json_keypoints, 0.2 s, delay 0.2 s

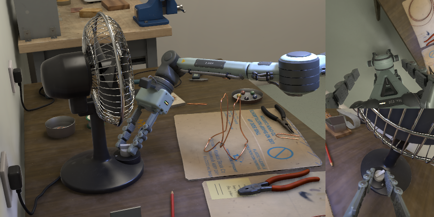R 341 -843 810, 61 -42 -67, -56 -83 0, 31. L 408 0 1100, 0 0 -100, 0 -100 0, 116. Camera 1388 -554 1382, -90 -17 -40, -16 99 -5
{"right": {"points": [266.9, -792.1, 890.3, 355.0, -821.9, 810.3, 326.4, -863.7, 810.4]}, "left": {"points": [407.7, 0.6, 1220.3, 407.7, -67.6, 1100.4, 407.6, 68.4, 1100.2]}}

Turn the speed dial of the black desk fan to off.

{"right": {"points": [254.1, -814.3, 889.8, 341.4, -834.8, 809.4, 334.7, -853.7, 809.4]}, "left": {"points": [407.5, 0.3, 1220.3, 407.6, -67.8, 1100.4, 407.5, 68.2, 1100.3]}}
